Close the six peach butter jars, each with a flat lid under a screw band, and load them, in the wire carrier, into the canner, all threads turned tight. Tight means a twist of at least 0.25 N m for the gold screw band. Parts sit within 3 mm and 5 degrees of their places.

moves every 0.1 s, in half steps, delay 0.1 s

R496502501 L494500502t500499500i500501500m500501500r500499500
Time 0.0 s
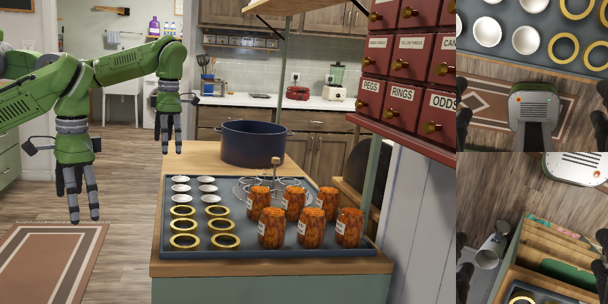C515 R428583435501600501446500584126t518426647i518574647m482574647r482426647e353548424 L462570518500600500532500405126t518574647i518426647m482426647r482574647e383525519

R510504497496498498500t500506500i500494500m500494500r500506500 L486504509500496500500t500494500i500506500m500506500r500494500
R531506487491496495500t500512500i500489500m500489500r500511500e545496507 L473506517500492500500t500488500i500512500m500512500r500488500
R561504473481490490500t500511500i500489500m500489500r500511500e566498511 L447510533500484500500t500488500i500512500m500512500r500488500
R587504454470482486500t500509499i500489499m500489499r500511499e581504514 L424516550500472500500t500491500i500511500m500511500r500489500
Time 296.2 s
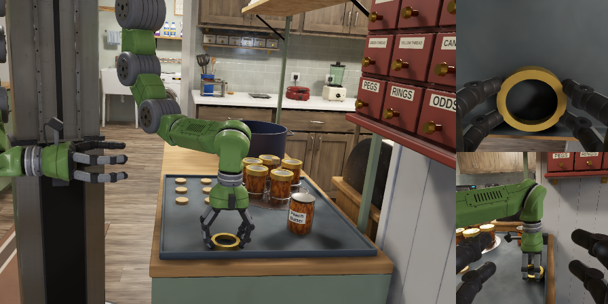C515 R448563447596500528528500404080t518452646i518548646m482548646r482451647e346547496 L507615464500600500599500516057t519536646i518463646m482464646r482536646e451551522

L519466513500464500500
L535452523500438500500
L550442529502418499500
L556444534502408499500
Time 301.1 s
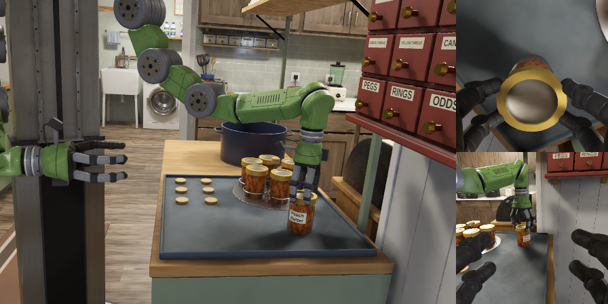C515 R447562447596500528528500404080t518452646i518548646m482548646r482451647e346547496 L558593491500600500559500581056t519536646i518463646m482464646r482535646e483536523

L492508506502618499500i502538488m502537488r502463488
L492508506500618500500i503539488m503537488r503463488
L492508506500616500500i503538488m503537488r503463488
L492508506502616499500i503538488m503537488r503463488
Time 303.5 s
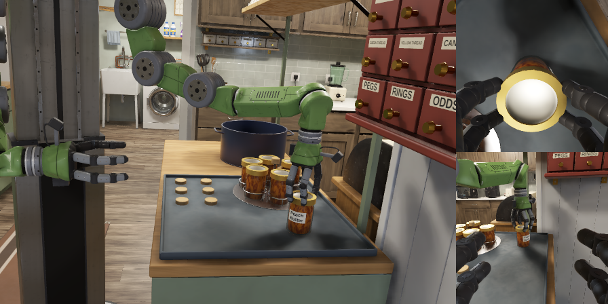C515 R448563447596500528528500404096t518444647i518556647m482556647r482444647e346547496 L557593491500600499452500412057t518536646i518463646m482464646r482536646e482529523

Rm500501500r500499500 L466470494500408500500i503539487m504537488r503463488
L464468494500404500500i503539487m504537488r503463488
L465466492500404500500i504539487m504537488r504463488
L468466493500402500500i504539487m504537488r504463488
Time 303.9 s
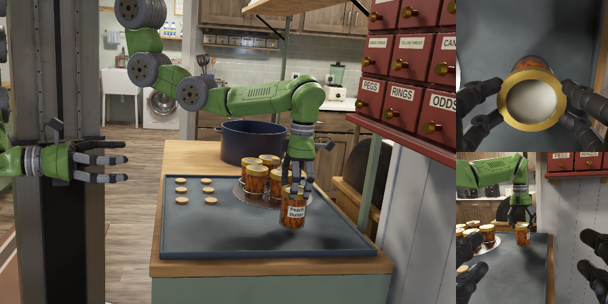C515 R448562447596500528528500404099t518442646i518557647m482558647r482442647e346547496 L550587489501600499527499404057t518536646i518463646m482464646r482536646e476533523

L469470494501402502500i504539487m504537488r504463488
L468470493500402503500i504539487m504537488r504463488
L467470491498402501500i504539487m504537488r504463488
L467470491500402500500i504539487m504537488r504463488
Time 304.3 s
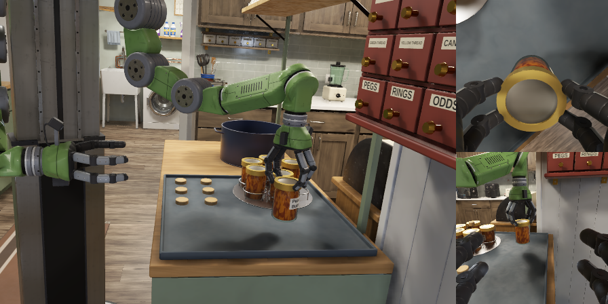C515 R448563447596500528528500404099t518442646i518557647m482558647r482442647e346547496 L545581487501600499580499440057t518536646i518463646m482464646r482536646e473534523

L466470494501402502500i504539487m504537488r504463488
L466468494501404502500i504539487m504537488r504463488
L466470494500404500500i504539487m504537488r504463488
R498502501 L466470494500402500500i504539487m504537488r504463488
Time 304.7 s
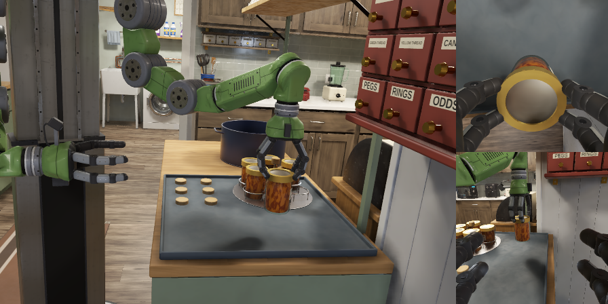C515 R448562447596500528528500404099t518442646i518557647m482558647r482442647e346547496 L539575485501600500599499510057t518536646i518463646m482464646r482536646e470535523

R510502510 L465470492498402501500i504539487m504537488r504463488
R528506521 L465470492500404503500i504539487m504537488r504463488
R555520535 L466470494500404503500i504539487m504537488r504463488
R581536548 L466468494498402501500i504539487m504537488r504463488
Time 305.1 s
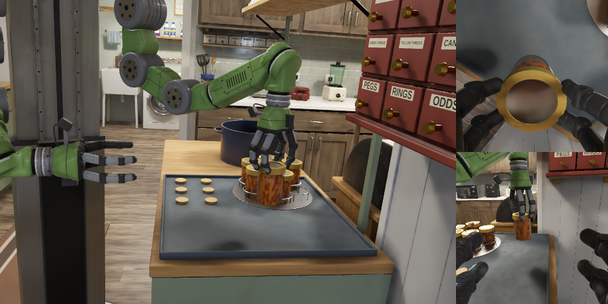C515 R453563450596500528528500404099t518442646i518557647m482558647r482442647e345548495 L533570483501600499567500574057t518536646i518463646m482464646r482536646e468535522

R595546556 L465470492498402501500i504539487m504537488r504463488
R602546558 L464470491500402503500i504539487m504537488r504463488
R607536557 L464470491500402503500i504539487m504537488r504463488
R610522555 L465470492498404501500i504539487m504537488r504463488
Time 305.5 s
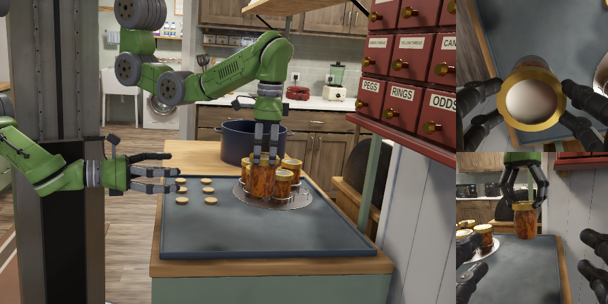C515 R478573463596499528528500404099t518442646i518557647m482558647r482442647e353552487 L526563481501600500490500599057t518536646i518463646m482464646r482536646e463528523

R609510553 L468474495498416501500i504539487m504537488r504463488
R601502547e568500475 L473478496498430501500i504539487m504537488r504463488e506452495
R574500533 L479484499500450500500i504539487m504537488r504463488
R545498520498500501500 L484488500500470500500i504539487m504537488r504463488
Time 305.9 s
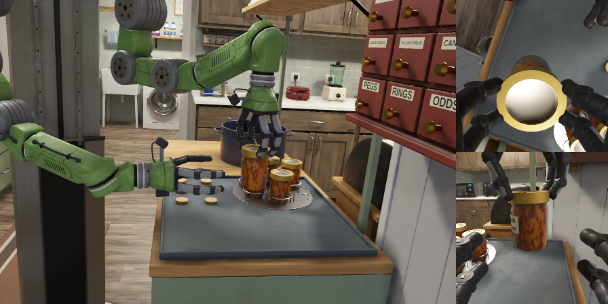C515 R500574472596499528528500404099t518442646i518557647m482558647r482442647e367554483 L522559479501600500441501581057t518536646i518463646m482464646r482536646e458521524

R518500509 Li504539487m504537488r504463488
L494496502500496500500i504539487m504537488r504463488
L493498504i504539487m504537488r504463488
Li504539487m504537488r504463488
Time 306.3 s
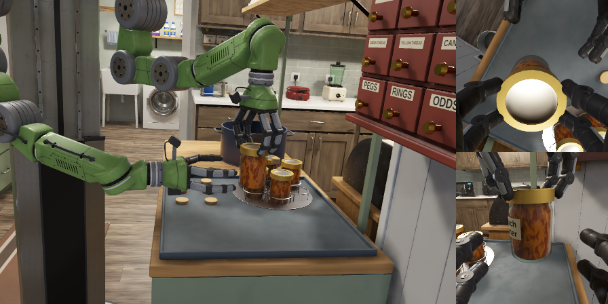C515 R503575473596500528528500404099t518442646i518557647m482558647r482442647e369553482 L521558479500600500436500577057t518536646i518463646m482464646r482536646e459520524

Li504539487m504537488r504463488
Li504539487m504537488r504463488
R500500503t500504500i500498500m500497500r500502500 Li504539487m504537488r504463488
R516500507t500506500i500496500m500495500r500504500 Li504539487m504537488r504463488
R534498513r500504500 Li504539487m504537488r504463488
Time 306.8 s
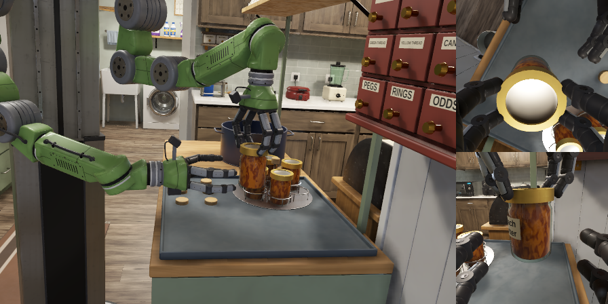C515 R504575473596500528528500404096t518444646i518557647m482557647r482443647e371553482 L521558479500600500436500577057t518536646i518463646m482464646r482536646e459520524

R551498518i500496500m500495500r500505500 Li504539487m504537488r504463488
R558498520i500496500m500495500r500505500 Li504539487m504537488r504463488
R547498519t500501500i500496500m500495500 Li504539487m504537488r504463488
R530498514t500502500i500495500m500495500r500505500 Li504539487m504537488r504463488
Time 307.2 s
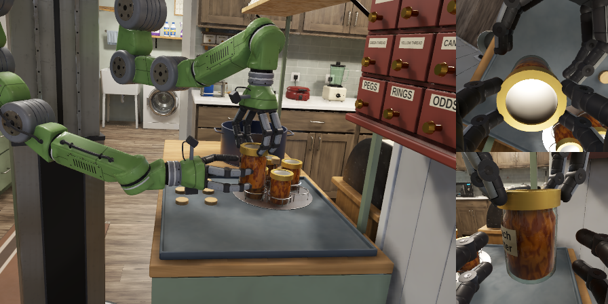C515 R516574477596500528528500404088t518448646i518552647m482551647r482449647e382551480 L522558479500600500436500577057t518536646i518463646m482464646r482536646e458520524

R514498507t500503500i500495500m500495500r500505500 Li504539487m504537488r504463488
R501496504t500503500i500495500m500495500r500505500 Li504539487m504537488r504463488
Rt500503500i500495500m500495500r500505500 Li504539487m504537488r504463488
R494498502t500503500i500495500m500495500r500505500 Li504539487m504537488r504463488
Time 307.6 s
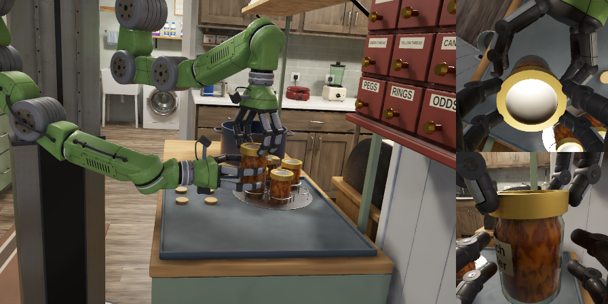C515 R520574478596500528528500404079t518451646i518547647m482545647r482454647e385550480 L521558479500600500436500577057t518536646i518463646m482464646r482536646e458520524

Rt500504500i500495500m500495500r500505500 Li504539487m504537488r504463488
Rt500504500i500495500m500495500r500505500 L494498502500504500500i504539487m504537488r504463488
Rt500504500i500495500m500495500r500505500 L494498502500522500500i504539487m504537488r504463488
Rt500505500i500495500m500495500r500500499 L493498504502546499500i504539487m504537488r504463488
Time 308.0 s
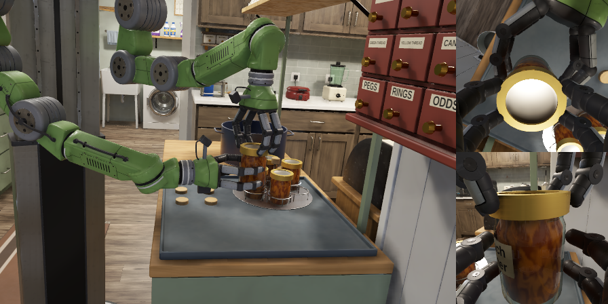C515 R521574478596500528528500404069t518456646i518541647m482540647r482458647e385550480 L521558479500600500439500579057t518536646i518463646m482464646r482536646e458520524

Rt500505500i500495500m500501500r500499500 L493498504500574497500i504539487m504537488r504463488
Rt500501500i500495500m500501500 L493498504499598498500i504538488m504537488r504463488
Rt500510499i500486498m500486498r500516498 L493498504500608500500i504539487m504537488r504463488
Rt500520497i500472493m500470493r500531494 L493498504502608499500i504539487m504537488r504463488e527496486
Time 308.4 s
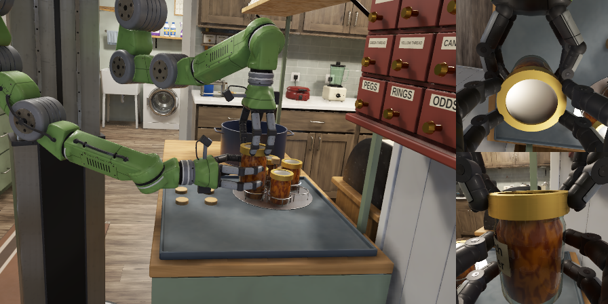C515 R521574478596500528528500404064t518458646i518538647m482540647r482457647e385550480 L521558479500600499495501600057t518536646i518463646m482464646r482536646e457517525

Rt500530493i500461487m500460487r500541488 L494498502502608499500i504539487m504537488r504463488e529508484
R493500501 L494500502502608499500i504538488m504537488r504463488
Re536486491 L493498504502608499500i504538488m504537488r504463488e527502486
L493498504502608499500i504538488m504537488r504463488e529506484
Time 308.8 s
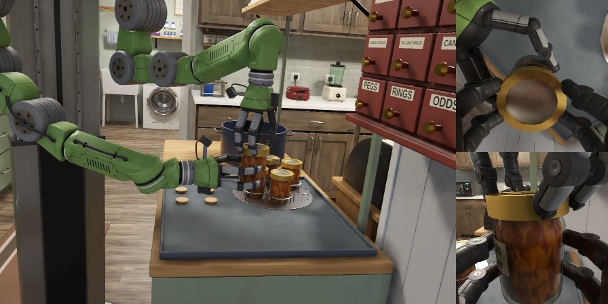C515 R521574478596500528528500404060t518460646i518536646m482537646r482460646e385550480 L522558479500600500569500572057t518536646i518463646m482464646r482535646e457517525

L493496504502608499500i504539487m504538488r504463488e529502484
L493496504500610500500i504539487m504537488r504463488e528502487
L493498504500610500500i504539487m504537488r504463488e528504487
L493498504502604499500i504539487m504537488r504463488e527504486
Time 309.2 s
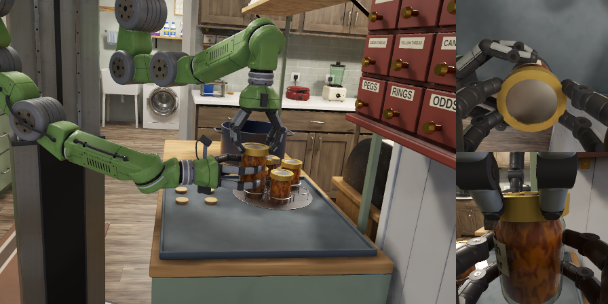C515 R521574478596500528528500404060t518460646i518536646m482537646r482460646e385550480 L521558479500600500600500509057t518536646i518463646m482464646r482536646e458517525

L493496504500582497500i504539487m504537488r504463488e527502486
L493496504502558499500i504539487m504537488r504463488e527500486
L493496504502548499500i504539487m504537488r504463488e530504486
L493496504500544500500i504538487m504537488r504463488
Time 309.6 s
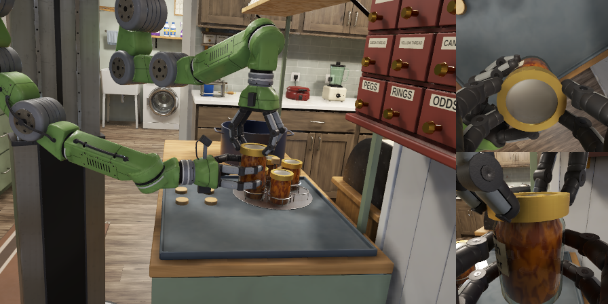C515 R521574478596500528528500404060t518460646i518536646m482537646r482460646e385550480 L521558479500600500586500449056t518536646i518463646m482464646r482536646e457518525

L493496504500544500500i504539487m504537488r504463488
L494496505502544499500i504538487m504537488r504463488
Re536486491 L493498504502544499500i504539487m504537488r504463488e529506484
L493496504502546499500i504538487m504537488r504463488
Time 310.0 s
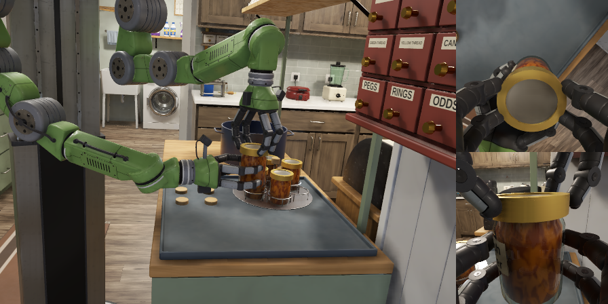C515 R521574478596500527527500404060t518460646i518536646m482536646r482460646e385550480 L521558479500600500561500421057t519536646i518463646m482464646r482536646e457518525

L494496502500548500500i504538487m504537488r504463488
Rm500464489r500540488 L493498504500546500500i504539487m504537488r504463488
R491498502500500500500 L493496504500498500500i504539487m504537488r504463488
Ri500465490m500465490 Li504538487m504537488r504463488
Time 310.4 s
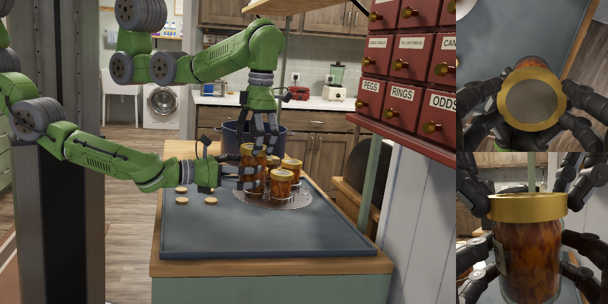C515 R521574478597500525525500403060t518459647i518535645m482535645r482459647e384550481 L521558479500600499538499407056t519536646i518463646m482464646r482535646e457517525

Li504538487m504537488r504463488
Ri500463489m500463489 Li504538487m504537488r504464488
Li504538487m504537488r504464488
R493498501 Li504538487m504537488r504464488
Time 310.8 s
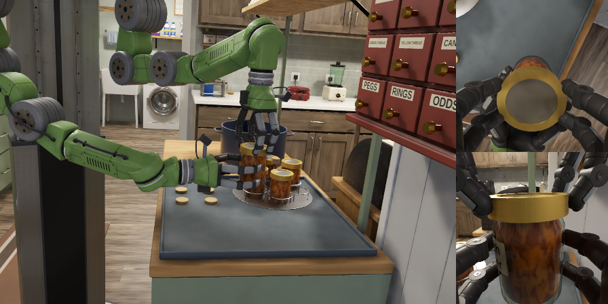C515 R521574478597500526526500403060t518459646i518536646m482536646r482460647e384550481 L521558479500600499545499411057t519536646i518463646m482464646r482535646e457517525

L493498504502510499500i504538487m504537488r504464488
L493498504502522499500i504538487m504537488r504464488e529508484
L493498504500520500500i504538487m504537488r504463488
Li504538487m504537488r504463488
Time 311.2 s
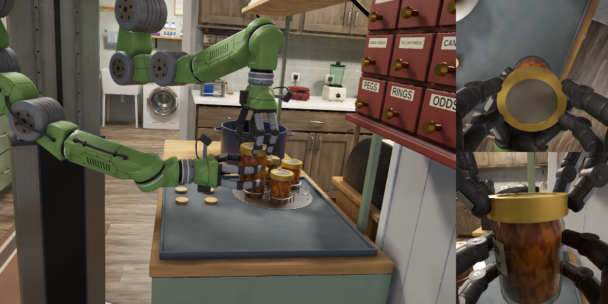C515 R521574478597500525525500403060t518459647i518536646m482536646r482460647e384551481 L521558479500600499537500407056t519536646i518463646m482464646r482535646e458518525

Li504538487m504537488r504463488
L493498504502506499500i504538487m504537488r504463488
Rt500526494i500467491m500467491r500537490 Li504538487m504537488r504463488
Rt500512499i500484498m500484498r500517498 Li504538487m505537488r504463488
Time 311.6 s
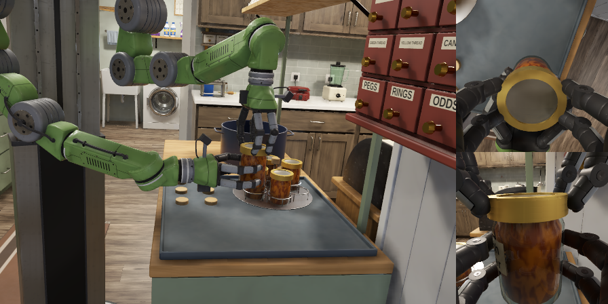C515 R521574478597500524524500403060t518459647i518536646m482536646r482460647e383551481 L521558479500600499536499407056t519536646i518463646m482464646r482535646e458518524

Rt500499500i500500501m500500501r500500501 Li505538487m505537488r505463488
Rt500499500i500501500m500501500r500499500 Li505538487m505537488r505463488
Rt500499499i500502500m500502500r500499499 Li505538487m505537488r505464488
Rt500499500i500502500m500502500r500499500 Li505538487m505537488r505464488
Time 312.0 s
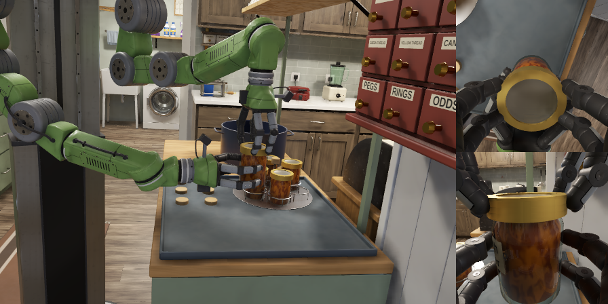C515 R521574478597500525525500403064t518457647i518537646m482538646r482457647e384551481 L521558479500600500535500406057t519536646i518463646m482464646r482535646e458518524

Rt500497500i500503500m500503500r500497500 L493498504500504500500i505538487m505537488r505464488
Rt500493500i500511500m500510500r500493500 Li505538487m505537488r505464488
Rt500495500i500510500r500495499 Li505538487m505537488r505464488
Rt500498500r500497499 Li505538487m505537488r505464488
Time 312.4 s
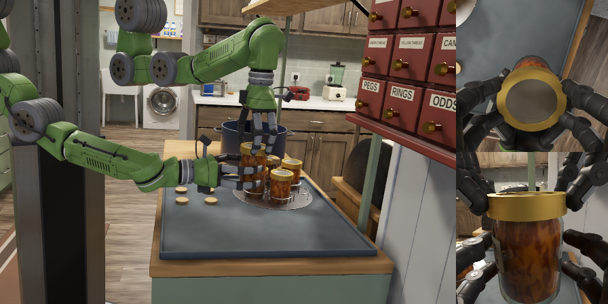C515 R521574478597500526526500403075t518452647i518544646m482543646r482453647e384551481 L521558479500600500533500406057t519536646i518463646m482464646r482535646e458517525

Rm500503500 Li505538487m505537488r505464488
R476498496 Li505538487m505537488r505464488
R453500490 Li505538487m505537488r505464488
R424500480 L501500507499496498500i505538487m505537488r505464488
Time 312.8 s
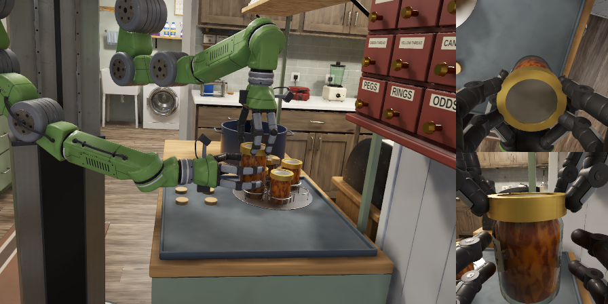C515 R519574478597500526526500403081t518451647i518548646m482548646r482451646e383551481 L521558479500600500533500406057t519536646i518463646m482464646r482535646e458517525

R399500472 L514500514499492498500i505538487m505537488r505464488
R387500466 L529502538500484500500i505538487m505537488r505464488
R386500462502498499500 L540504568500474500500i505538487m505537488r505464488
R389498459e457500504 L548506587502468499500i505538487m505537488r505464488
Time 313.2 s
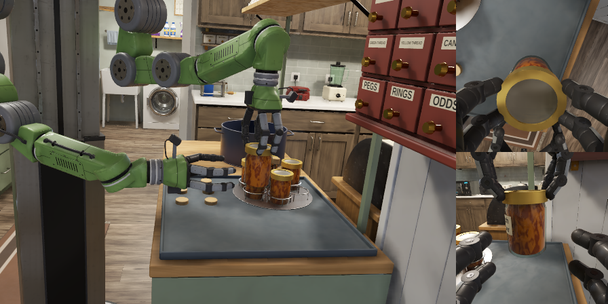C515 R497573470597501526526500403081t518452647i518548646m482548646r482451646e361555484 L527559484500600499542500409057t519536646i518463646m482464646r482535646e461518527

R390494458500498497500e462496508 L550506596502466499500i505538487m505537488r505464488
R392486454 L549504597500466500500i505538487m505537488r505464488
R392480451 L546506597502468499500i505538487m505537488r505464488
R396472449502498499500 L545506595502468499500i505538487m505537488r505464488
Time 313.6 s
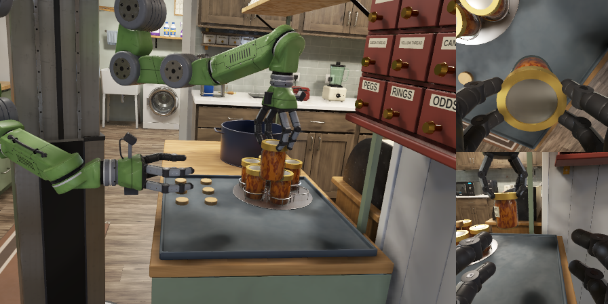C515 R474571461596501527527500404081t518452647i518548646m482548646r482451646e348553490 L539560504499600499563500423057t519536646i518463646m482464646r482535646e466519533

R398466449 L546504594500468497500i505538487m505537488r505464488
R408470451 L548504596500468497500i505538487m505537488r505464488
R422476456 L548504596502470499500i505538487m505537488r505464488
R442486467499498498500 L548504596502470499500i505538487m505537488r505464488
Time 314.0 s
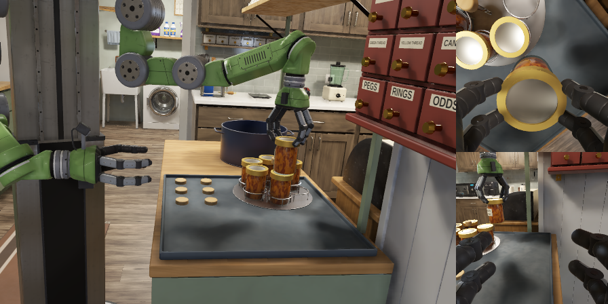C515 R454565451596501527527501404081t518452647i518548646m482548646r482451646e345551496 L551562525500600499580500440057t519536646i518463646m482464646r482535646e474519539

R461494478 L546504594502472499500i505538487m505537488r505464488
R477500488 L540504586502476499500i505538487m505537488r505464488
R488500495 L533502571502480499500i505538487m505537488r505464488
L521502550502486496500i505538487m505537488r505464488
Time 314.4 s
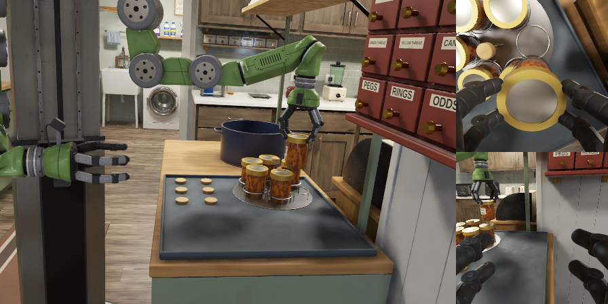C515 R448563447596501528528500404081t518452647i518548646m482548646r482451646e346551496 L562564544499600499590501457057t519536646i518463646m482464646r482535646e484518546

L508500532502490496500i505538487m505537488r505464488
L500498516i505538487m505537488r505464488
Li505538487m505537488r505464488
Li505538487m505537488r505464488
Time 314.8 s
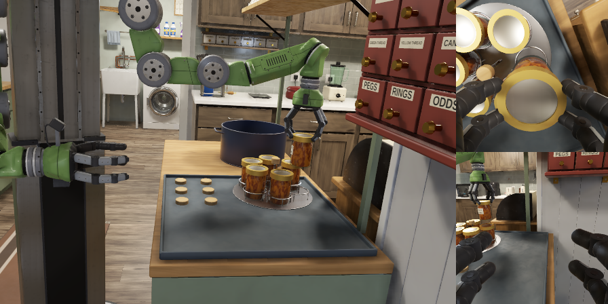C515 R448563447596501528528500404081t518452647i518548646m482548646r482451646e346551496 L566565550500600500593500463057t519536646i518463646m482464646r482535646e485518548

Li505538487m505537488r505464488
L491498502500500500500i505538487m505537488r505464488
L491512502i505538487m505537488r505464488
L490530500i505538487m505537488r505464488
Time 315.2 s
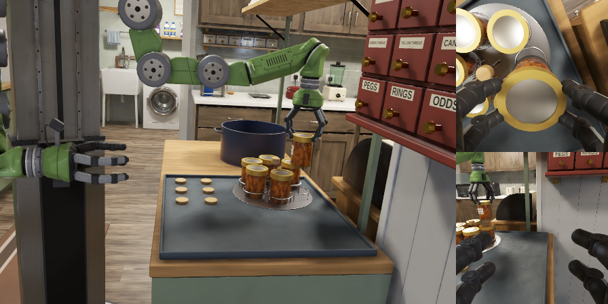C515 R448563446596501528528500404081t518452647i518548646m482548646r482451646e346551496 L566565550500600500593500463057t519536646i518463646m482464646r482535646e485519548

L490554500i505538487m505537488r505464488
L490574500500500500500i505538487m505537488r505464488
L490580500i505538487m506537488r506464488
L493572501500500500500i505538487m506537488r506464488
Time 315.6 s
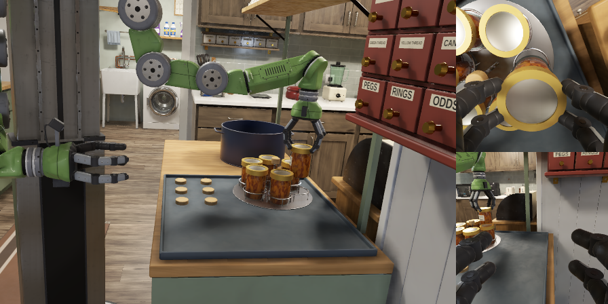C515 R448563446596501528528500404081t518452647i518548646m482548646r482451646e346551496 L566579550500600500593500463057t519536646i518463646m482464646r482535646e484527548

L493558501i506538487m506537488r506464488
L490544500i506538487m506537488r506464488
L490530500i506538487m506537488r506464488
L491518502i506538487m506537488r506464488
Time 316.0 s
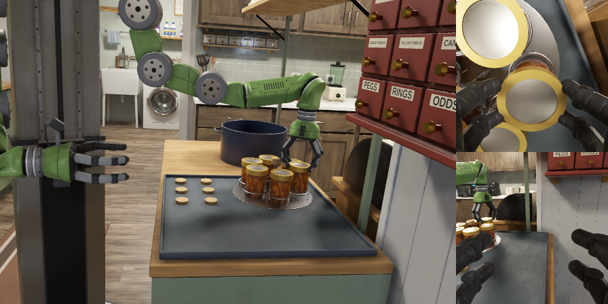C515 R448563446596501528528500404081t518452647i518548646m482548646r482451646e346551496 L566592550499600500593501463057t519536646i518463646m482464646r482535646e484531547

L491508502i506538487m506537488r506464488
L490504500i506538487m506537488r506464488
Li506538487m506537488r506464488
L490504500i506538487m506537488r506464488
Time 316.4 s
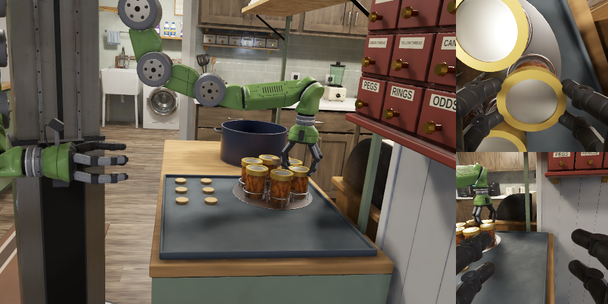C515 R448563446596500528528500404081t518452647i518548646m482548646r482451646e346551496 L566593550500600500593500463057t519536646i518463646m482464646r482535646e484532547

Li506538487m506537488r506464488
Li506538487m506537488r506464488
L493498501500500500500i506538487m506537488r506464488
Li506538487m506537488r506464488
Li506538487m506537488r506464488
L493498501i506538487m506537488r506464488
Li506538487m506537488r506464488
L493496501i506538487m506537488r506464488
Li506538487m506537488r506464488
Li506538487m506537488r506464488
Li506538487m506537488r506464488
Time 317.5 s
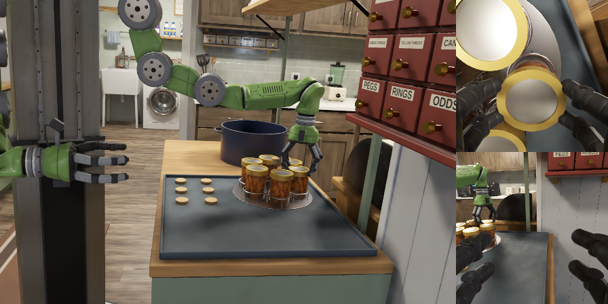C515 R448563446596501528528500404081t518452647i518548646m482548646r482451646e346551496 L566593550500600500593500463057t519536646i518463646m482464646r482535646e484532547

L491500502t499483497i503524495m503524495r503477495
Lt500497500i501504500m501504500r501496500
Lt500501500i500499500m500499500r500501500
Lt500501500i500499500m500499500r500501500
L493500501t500501500i500499500m500498500r500501500
Lt500502500i500498500m500498500r500502500
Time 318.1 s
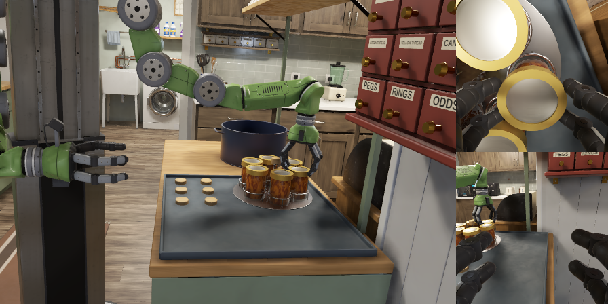C515 R448563446596500528528500404081t518452647i518548646m482548646r482451646e346551496 L566593550500600500593500463062t519539646i518460647m482461647r482538646e484532547

Lt499506500i500494500m500494500r500507500
Lt499506500i500494500m500494500r500508500
Lt500504500i500497500m500496500r500505500
Lt500501500
L491496502
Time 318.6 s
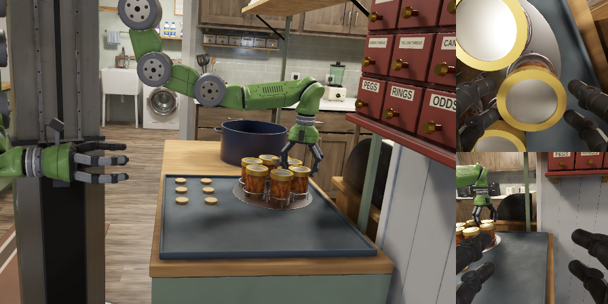C515 R448563446596500528528500404081t518452647i518548646m482548646r482451646e346551496 L566593550500600500593500463073t518544646i518455647m482456647r482544647e484532547

L490488503
L490474503
L491456502498500501500
L491450502
